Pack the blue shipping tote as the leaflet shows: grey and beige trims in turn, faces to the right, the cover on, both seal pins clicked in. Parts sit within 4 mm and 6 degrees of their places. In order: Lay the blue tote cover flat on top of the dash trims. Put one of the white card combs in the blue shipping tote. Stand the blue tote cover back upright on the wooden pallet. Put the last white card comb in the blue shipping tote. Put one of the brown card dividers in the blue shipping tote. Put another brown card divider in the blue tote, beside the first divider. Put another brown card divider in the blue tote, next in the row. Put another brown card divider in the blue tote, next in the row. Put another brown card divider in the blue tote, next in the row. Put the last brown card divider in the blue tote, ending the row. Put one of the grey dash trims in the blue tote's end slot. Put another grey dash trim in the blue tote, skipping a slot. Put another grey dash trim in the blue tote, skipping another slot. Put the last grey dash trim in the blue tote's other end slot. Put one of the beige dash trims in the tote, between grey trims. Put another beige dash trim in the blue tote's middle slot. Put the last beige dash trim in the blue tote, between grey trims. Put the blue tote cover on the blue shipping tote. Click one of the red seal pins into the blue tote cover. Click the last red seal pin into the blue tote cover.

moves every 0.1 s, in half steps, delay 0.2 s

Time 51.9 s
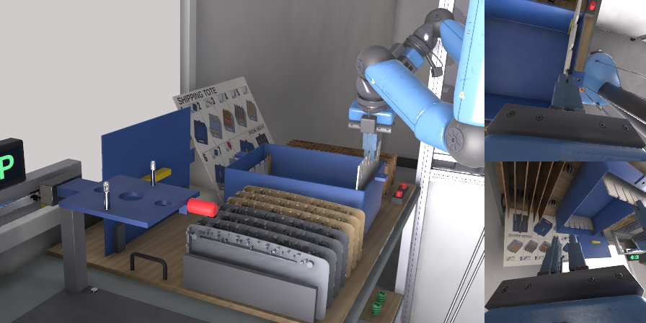C518 R591563619435575488518500402016e668553565 L578596562511596527592501460002e599557473

L500544500
L500530500
L500516500
hold
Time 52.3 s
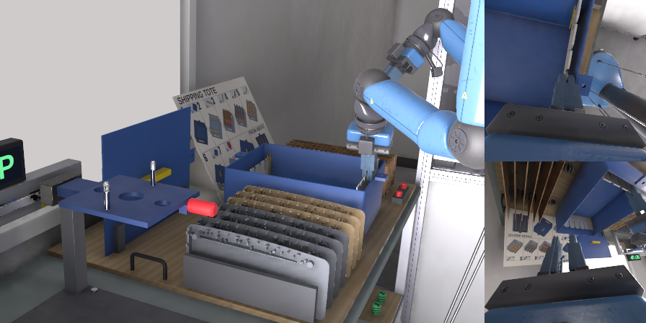C518 R591563619435575488518500402016e668553565 L578607562511596527592501460002e600557472

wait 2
L500498500500500500510
L500498500500500500507
hold
L500500500
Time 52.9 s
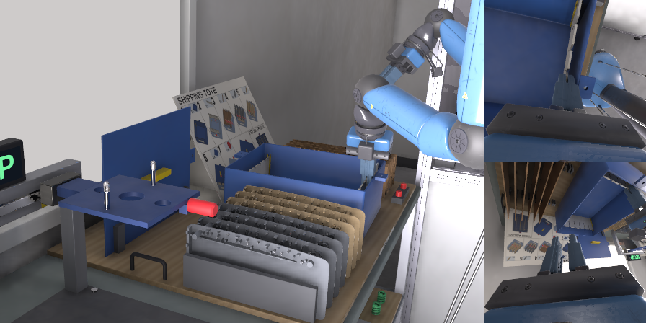C518 R591563619435575488518500402016e668553565 L578608562511596527592501460002e600557472

hold
hold
hold
hold
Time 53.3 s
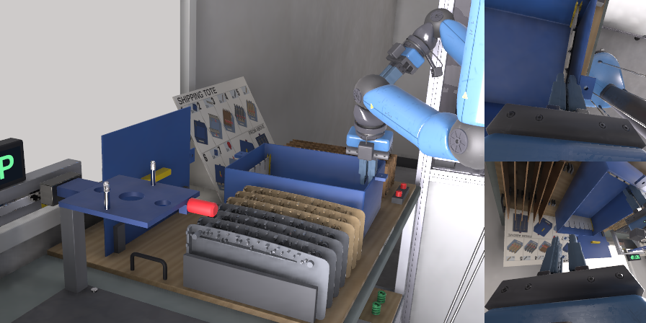C518 R591563619435575488518500402016e668553565 L578608562511596527592501460008e600557472

hold
R494514501499506496500 L500482498
R485532505496516489500 L498460500500502500508
R470560508492528478500 L492434498502508500500
R457584512491542472500 L480416496505518503500
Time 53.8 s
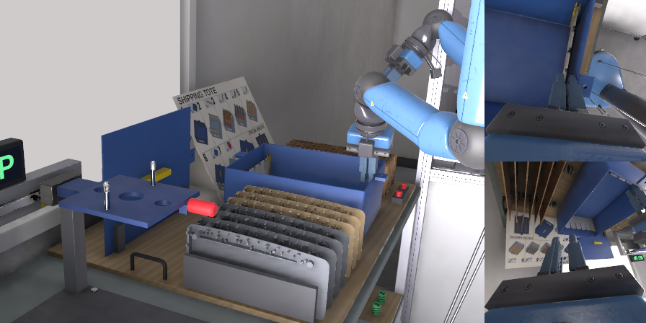C518 R589567619438578491512498401016e667553564 L577604562511596527592501460008e600557472

R448600514492552468500 L451426490510542510500
R446606513495558466500 L426450485517564516500
R452596513500554471500 L412470482522576521500
R459582512502548478500 L408482481524580523500
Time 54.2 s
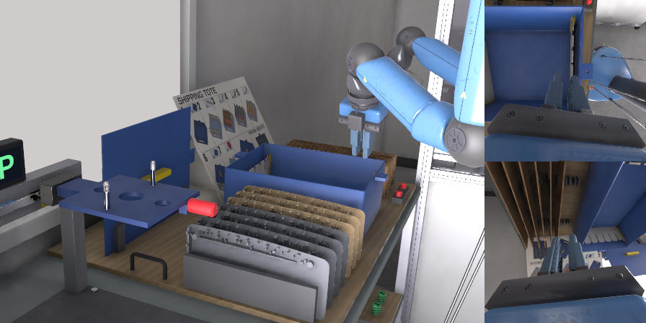C518 R579588622457590505474493404016e660552565 L568588560513594532575511435016e598557476

R467562510503538484500 L408488481523580525500
R478540506502526490500 L406488481525580530500
R489524504501516494500 L406486481526580532500
R495510503502508498500 L404486480530580533500
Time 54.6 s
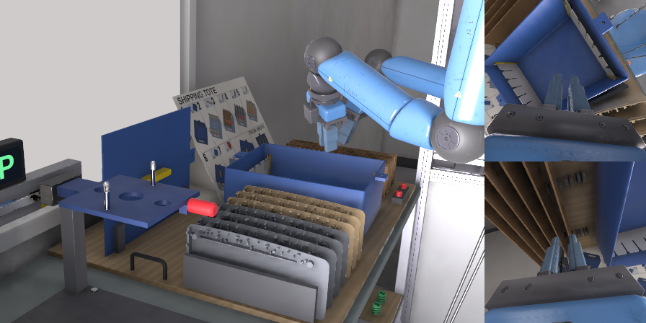C518 R571602624472595516447499415016e651548566 L547585556518590540521536409016e592557481

L402486478532582535500
R500500498500500500500 L400486478531582539500
L396486479532582543500
L396486479535582546500
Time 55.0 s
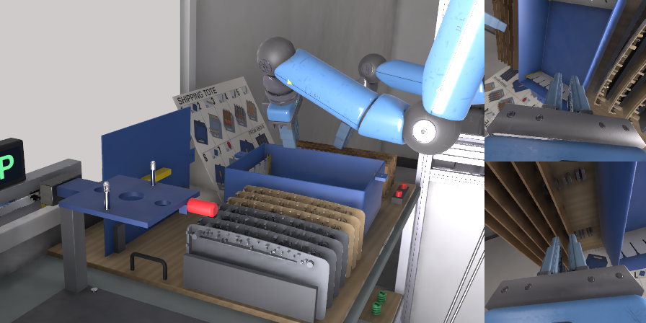C518 R571604624474595518444500417016e650548566 L525582551522584549455553428016e579554486

L397484477535580546500
L399484477537576548500
L398484479539574549500
L402486478537570548500
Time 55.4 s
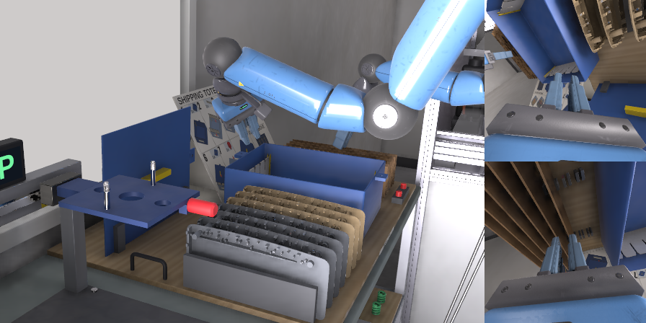C518 R571604624474595518444500417016e650548566 L502579546526578557410541485016e561548488

L408486479535564548500
L429490486527548538500
L455492491517530526500
R502498500 L480496496509514514500
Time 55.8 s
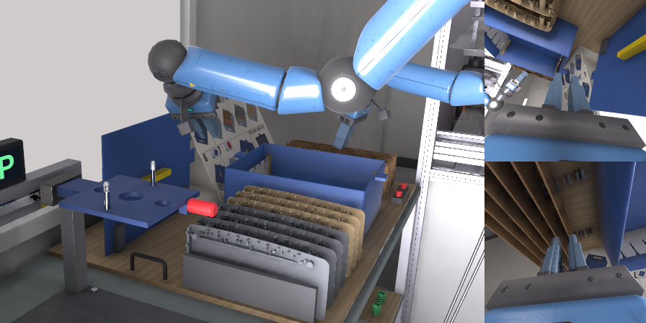C518 R570604624474595518444500417016e650548566 L482576542530571563407507536016e542537488

L496498499503504507500
hold
hold
hold
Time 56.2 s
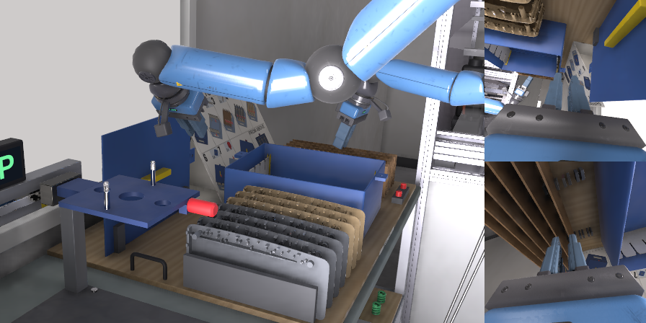C518 R571604624474595518444500417016e650548566 L480576542530571564410500543016e540535487

B499494506
B497481517
B495468530
B495460538
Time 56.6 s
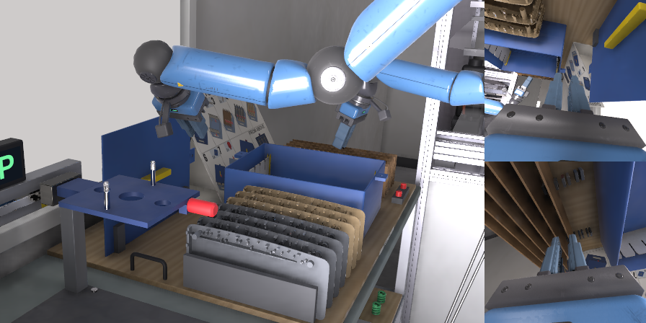C518 R570604624474595517446500416016e652548568 L480577539529571565408500540016e544535486

B495459539
B495464534
B496475524
hold
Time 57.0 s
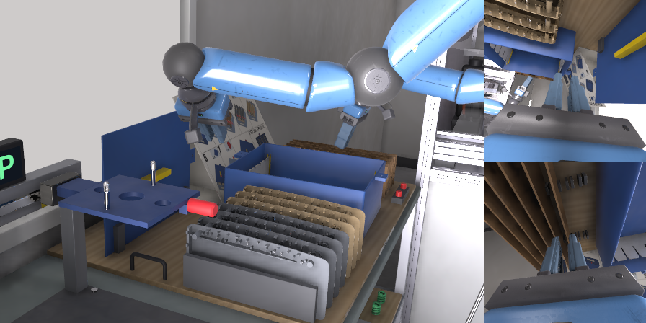C518 R572603624471595514456500410016e658548577 L493575530520571567404499530016e560535483

hold
hold
hold
hold
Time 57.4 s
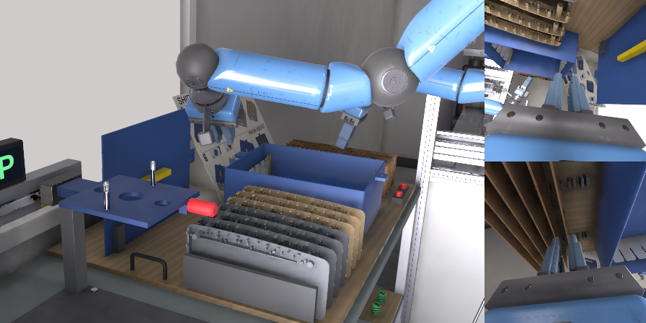C518 R570604623472595513458500409016e658548578 L493576527520571568404500528016e562535483

hold
hold
hold
hold
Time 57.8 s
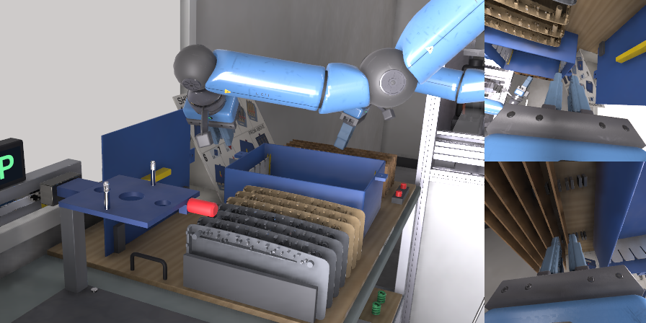C518 R572604623471595513458500409016e659548578 L494575528519571568404500528016e562535483

hold
R498510498
R502524498
R502544498
